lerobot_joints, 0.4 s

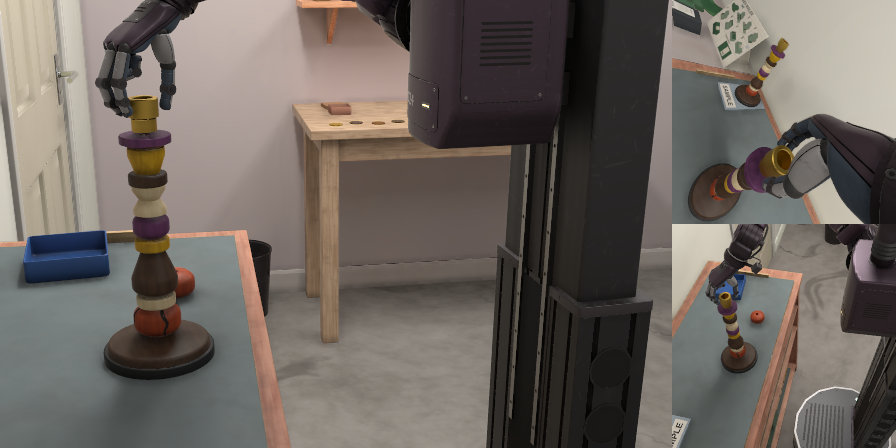R joints 128 24 -116 114 -95 49 -116, 470 29 1196, -1 -1 -100, 86 51 -1, 42, tips 13 12 105, 20 66 105, 5 67 105, -8 33 52, -18 34 46. Torso joints 770. Base. Camera 477 1033 1359, -22 -93 -30, -97 23 0
{"j1.pos": 127.7, "j2.pos": 24.1, "j3.pos": -116.2, "j4.pos": 113.6, "j5.pos": -95.2, "j6.pos": 48.7, "j7.pos": -116.1, "grip.pos": 52, "thumb_x.pos": 13.3, "thumb_y.pos": 12.1, "thumb_z.pos": 104.8, "index_x.pos": 19.9, "index_y.pos": 65.7, "index_z.pos": 105.3, "middle_x.pos": 5.2, "middle_y.pos": 66.7, "middle_z.pos": 105.5, "ring_x.pos": -8.1, "ring_y.pos": 33.5, "ring_z.pos": 51.9, "little_x.pos": -18.5, "little_y.pos": 33.7, "little_z.pos": 46.4, "t1.pos": 770.2, "forward.pos": 0.0, "left.pos": 0.0, "turn_left.pos": 0.0}

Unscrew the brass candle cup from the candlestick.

{"j1.pos": 133.7, "j2.pos": 6.7, "j3.pos": -120.0, "j4.pos": 107.1, "j5.pos": -87.5, "j6.pos": 72.3, "j7.pos": -66.1, "grip.pos": 49, "thumb_x.pos": 12.8, "thumb_y.pos": 12.8, "thumb_z.pos": 104.8, "index_x.pos": 20.4, "index_y.pos": 64.9, "index_z.pos": 105.4, "middle_x.pos": 5.7, "middle_y.pos": 64.8, "middle_z.pos": 105.5, "ring_x.pos": -8.1, "ring_y.pos": 33.5, "ring_z.pos": 55.6, "little_x.pos": -17.5, "little_y.pos": 32.7, "little_z.pos": 50.2, "t1.pos": 769.8, "forward.pos": -0.1, "left.pos": 0.0, "turn_left.pos": 0.0}
